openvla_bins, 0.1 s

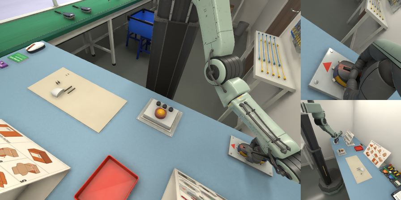R 438 244 625, -6 65 76, 58 -60 56, 0, tips 22 47 127, 26 62 128, 8 53 83, -14 50 73. Base. Camera 621, 11 -64 -76

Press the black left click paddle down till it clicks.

129 125 124 128 128 128 0 128 128 128 128 128 128 128 128 128 128 128 128 128 128 128
